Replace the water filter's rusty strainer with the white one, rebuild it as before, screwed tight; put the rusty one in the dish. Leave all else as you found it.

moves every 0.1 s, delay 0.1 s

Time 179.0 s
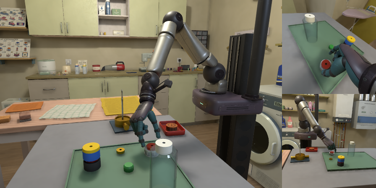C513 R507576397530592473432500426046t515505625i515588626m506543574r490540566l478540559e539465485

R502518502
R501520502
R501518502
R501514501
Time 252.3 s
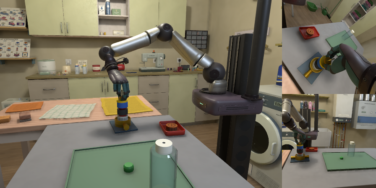C513 R476554466500600501554501416021t514529624i523565625m506564625r490540563l479540556e535472517

R501499501499570500500r500500497l500500498
R501499500499570501500
R501499501499569501500t503524492r500501497l500501498
R501499501500566501500
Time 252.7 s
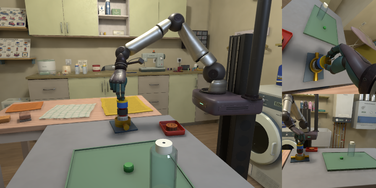C513 R476554466501600500479501402021t514528624i523565625m506564625r490540559l479540554e550458517

R501499501500562501500
R501500500500556501500r499501498l500501498
R501499500500549501500
R501499500500542501500
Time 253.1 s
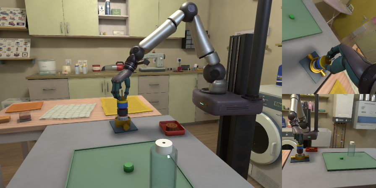C513 R476554466501600500420501440021t514528624i523565625m506564625r490541557l478541552e563449504

R501499500500537501500m500489496r500502499e518494447
R501499500500534501500
R501499500500533501500e514502448
R501499500501533501500e513505447
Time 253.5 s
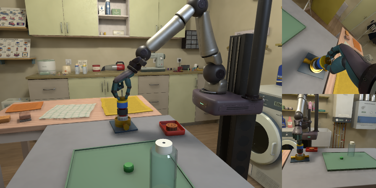C513 R476554466501600499402501481021t514528624i523565625m506564625r490543556l478542551e569446487

R501499500501535501500
R500499500501537501500
R500499501501539501500
R500499501501540501500e507521445
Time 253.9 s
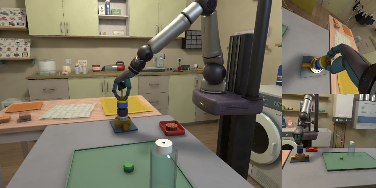C513 R476554466500600499402501519021t514528624i523565625m506564625r490543556l478542551e573448469

R500499501501541500500
R500499501501541500500
R500499501501542500500
R500499500501541500500
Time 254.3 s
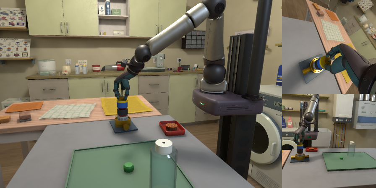C513 R476554466500600499420501561021t514528624i523565625m506564625r490543556l478542551e575455453

R500499501501541500500
R500499501501541500500
R501499501501541499500
R501499501501542499500
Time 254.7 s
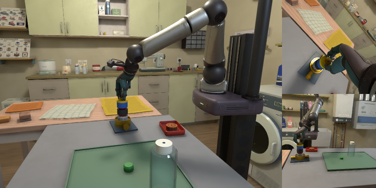C513 R476554466499600499456500590021t513528624i523565625m506564625r490543556l478542551e571464442

R501499501501542499500
R501499501500541499500
R501499501500541500500
R501499501500541500500
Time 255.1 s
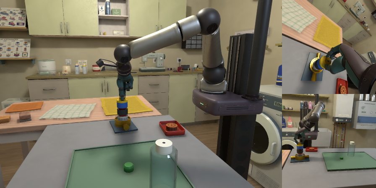C513 R476554466499600500501500600021t513528624i523565625m506564625r490543556l478542551e562473437

R501499501500541499500
R501499501500541499500
R501499501500541499500
R501499501500541499500
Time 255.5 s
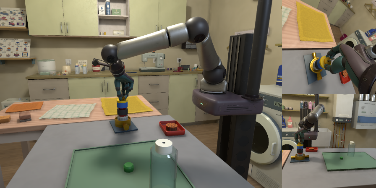C513 R476554466499600500546500589021t513528624i523565625m506564625r490543556l478542551e552481438

R501499502500537499500
R501499502499528499500
R501499502499521499500
R501499501499516499500
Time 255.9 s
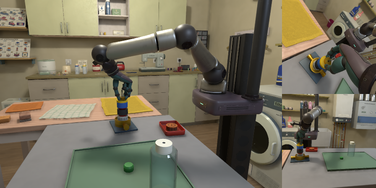C513 R476554466499600501578500563021t513528624i523565625m506564625r490543556l478542551e543486442

R501499501500514500500
R501499501500514500500
R501499501500511500500
hold
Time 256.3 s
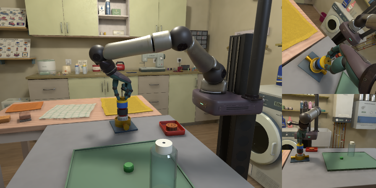C513 R476554466499600500588500548021t513528624i523565625m506564625r490543556l478542551e540487444

hold
hold
R501499501500501500500
hold
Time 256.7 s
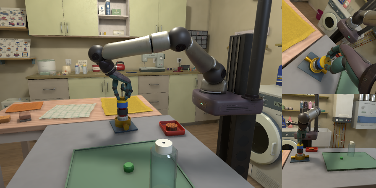C513 R476554466500600500590500543021t513528624i523565625m506564625r490543556l478542551e539488445

hold
R501499502500499500500t504518495i499492498m500491497
R501499502500495500500t501506499i500497499m500497499
R501499501500485500500t500499500i500501500m500501500
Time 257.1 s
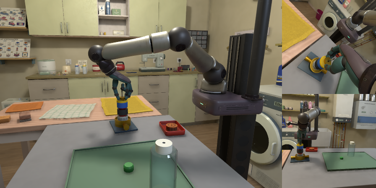C513 R476554466500600500590500543022t514528624i523565625m506564625r490543556l478542551e539488445

R501499501500472500500t499497500i500503500m500503500
R501499501500455500500t499495500i500505500m500505500
R501499501500441500500t501494500i500507500m500508500r500498504l500499504
R501499501501432500500t501496500i500506500m500508500l500499503
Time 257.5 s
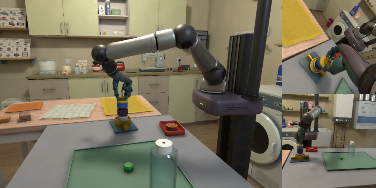C513 R476554466499600500571501571030t513524624i523569625m506568625r490543556l478542551e543485442

R501499501501428500500i500502500m501507500r500498507l501498506
R501499501501427500500t501500500i500499500l500499503
R502498501501426500500m501500500r500500504l500500503
R502499500501426500500m500497500r500500502l500500502
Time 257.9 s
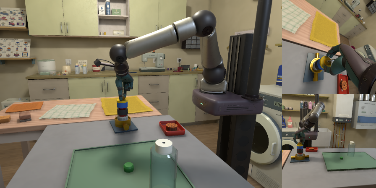C513 R475554466500600499499501600038t514521624i523572625m507576625r490541563l478540557e560474438

R502499500501426500500r500500502
R502500500500426501500r500500502
R502500499500428501500l501500501
R502499500500438501500r500499501
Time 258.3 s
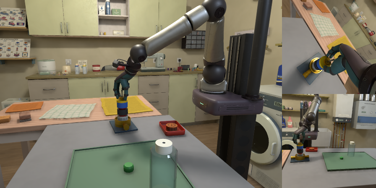C513 R476554466501600500425501567036t515521624i523572625m506572625r490541565l478539558e573458449

R502498500500448502500
R501498500499457502500e494481558
R501498500499461501500m500499500
R501498501500464501500e489491555
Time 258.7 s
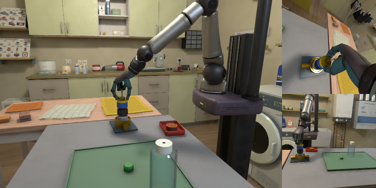C513 R476555466501600500401501513036t515521624i523572625m506573625r490540566l479540559e573448469

R501497501500466501500
R501497501500468501500m500498500e489498551
R501497501500469501500m500498499
R501498501499466500500m500497499e486504547
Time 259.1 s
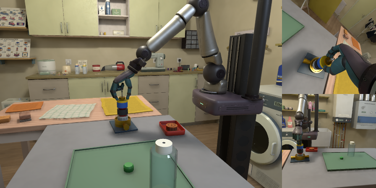C513 R476554466500600501403501476036t515521624i523572625m506573626r490540566l479540559e569446487

R501499501499461500500
R501498501499457500500
R501498501499451501500
R501498501499442501500
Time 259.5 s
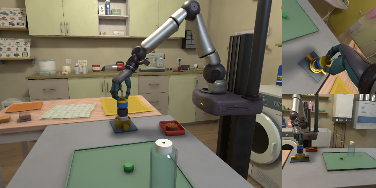C513 R476554466501600501422501437036t515521624i523572625m506573625r490540566l479540559e564448502

R500498501499434500500m500499500
R500499501499429500500m500501500
R500499502499427500500
R501500503500427500500
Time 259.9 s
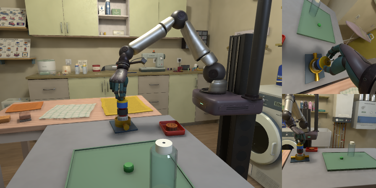C513 R476554465499600500483500401035t515521624i523572625m506571625r490540566l479540559e552457516

R501501503500426499500
R501501502501426499500
R501501501501426499500
R502501501502427499500
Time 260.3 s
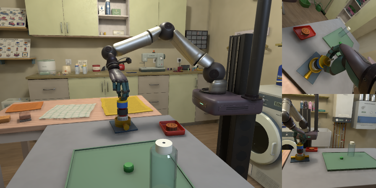C513 R476553466499600499562500421036t515521624i523572625m506572625r490540566l479540559e535472518

R502501501502431499500
R501500501502440499500
R501500500502454499500
R501500500502472500500
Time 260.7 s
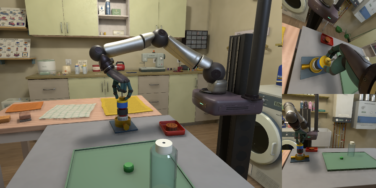C513 R476554466499600498599500483036t515521624i523572625m506572625r490540566l479540559e525482508

hold
R501500501501495500500
R501499501
hold
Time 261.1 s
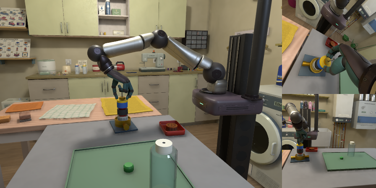C513 R476554466500600500600500501036t515521624i523572625m506572625r490540566l479540559e523484503

Rt500504500i500497500m500497500
Rt500505500i500495500m500496500
R501500500500501500500t500505500m500496500
R501500500500503500500t500505500i500495500m500496500
R501500500500505500500t500505500i500495500m500496500
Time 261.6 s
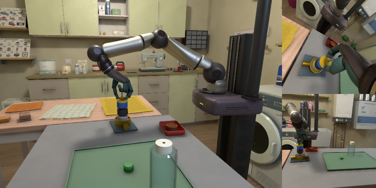C513 R476554466500600500600500501028t515525624i523568625m506568625r490540566l479540559e523484503

R501499501500515500500t500499500i501500500m500496500
R501499501500526501500t501507498i500497499m500498499
R501500501500536501500t502516495i499492497m500495497r500500497l500500498
R501499501500540500500t503525492i498488497m499491496
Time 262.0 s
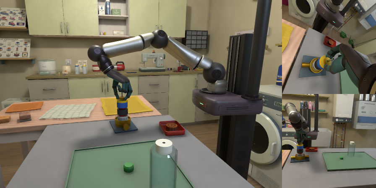C513 R476554466500600500599500487025t515526625i524567626m506566625r490540566l479540559e524483505

R502499501499542500500i498488496r500500497l501500497
R502499501499543500500m499491497r500500497
R502499501499543500500t504523492i498488496r500500497l501501498
R501499501500543500500r500500497l500500498e523477516
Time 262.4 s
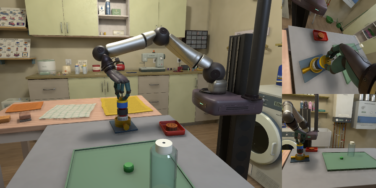C513 R476554466499600500583501445021t514529624i524565625m505564624r490540562l479540556e528479512

R501499501500542500500r500500497l500500498
R502499501499542500500
R502499501499542500500r500501497l500501498
R502499500499543500500
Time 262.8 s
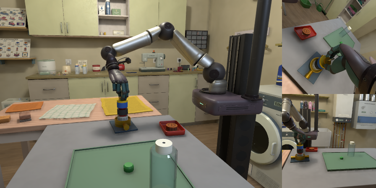C513 R476554466500600501548501413021t514529624i524565625m505564624r490540559l479540554e536471518

R502499500500543500500
R502499500500543501500r500501499l500501499
R502499500500542501500
R501498500500542501500
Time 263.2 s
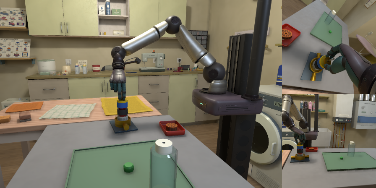C513 R476554466500600501502500400021t514529624i524565625m505564624r490541557l478541552e546462519

R501498500500542500500i498487496r499501499l500500499
R501499500500542500500
R501499500500542501500t504521494i498488497m501493498r499501499
R501499500500542501500t504523492i498487496m501492497r500502499
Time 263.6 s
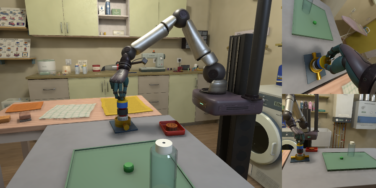C513 R476554466501600501456501410021t514529624i524566625m505564624r490542556l478542551e555455515

R501499500500542501500
R502499500500542501500r500501500
R501499500500540501500
R501499500500538501500e518491451
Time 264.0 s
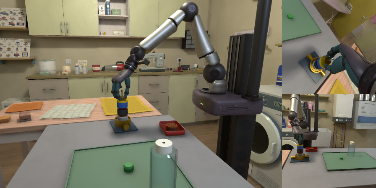C513 R476554466501600500420501440021t514529624i524565625m507564624r490543555l478542551e563448504

R501499500500535500500
R501499500500534500500e515497449
R501499499500533500500e514501448
R501499500501535501500e514504447
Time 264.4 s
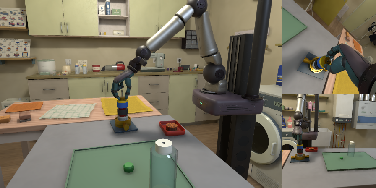C513 R476554466501600500402501478021t514529624i524565625m507564624r490543556l478542551e569446488

R501499500501537501500
R500499500501540501500t506523492
R500498500501542501500
R500498500502542500500
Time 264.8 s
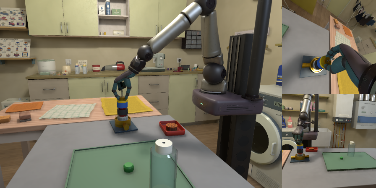C513 R476554466501600499402501519021t514529624i524565625m507565624r490543556l478542551e573448471

R500498500502542500500
R500498500502542500500
R500498500501543500500
R500498500501543500500
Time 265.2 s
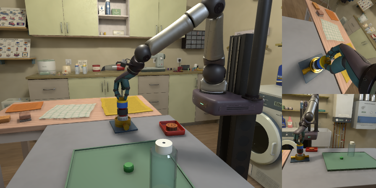C513 R476554466500600499421501561021t515529624i524565625m507564624r490543556l478542551e574455454

R500498501501543500500
R500498501501542500500
R500498501501542500500
R500498501501536500500
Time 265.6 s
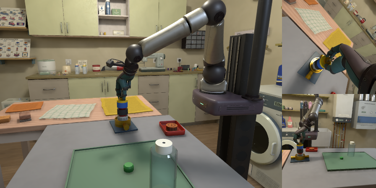C513 R476554466500600499458500591021t514529624i524565625m507565624r490543556l478542551e570463443

R500498501501528499500
R501498501500520499500t509523492
R501498502500516499500
R501499501500497500500
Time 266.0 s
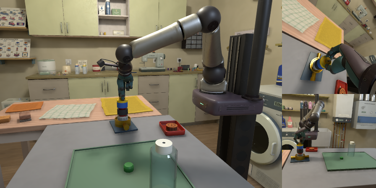C513 R476554466500600500492500600021t512529624i524565625m507565625r490543556l478542551e564470439

hold
hold
hold
Rt509524492
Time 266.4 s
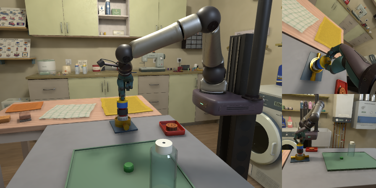C513 R476554466499600500490500599021t514529624i524565625m507565625r490543556l478542551e564470439

R500499501500502500500
R500499501500510500500
R500499501500518500500
R500499501500524500500
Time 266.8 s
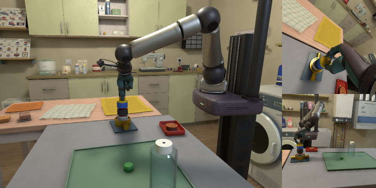C513 R476554466499600500495500600021t513529624i524565625m507565625r490543556l478542551e564470439

R501499501500526500500t511524492m499490496
R501499501500527500500
R501499502500526500500
R501499502500519500500
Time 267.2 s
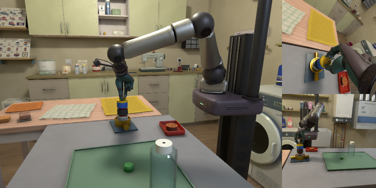C513 R476554465499600500522500597021t513529624i524565625m506565625r490543556l478542551e558475438

Rt513524491i497487496
hold
hold
hold
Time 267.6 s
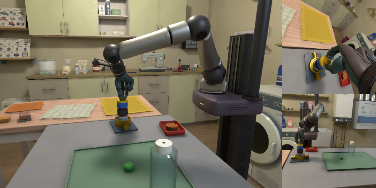C513 R476554465499600500534500594021t512529624i524565625m506565625r490543556l478542551e555478438

Rt510517495i498490497m499493497
Rt503505499i499497499m500498499
Rt500499500i500501500m500501500
Rt500497500i500504500m500504500
Rt501494500i500506500m500506500
Rt503494500i500506500m500506500r500499502l500499501
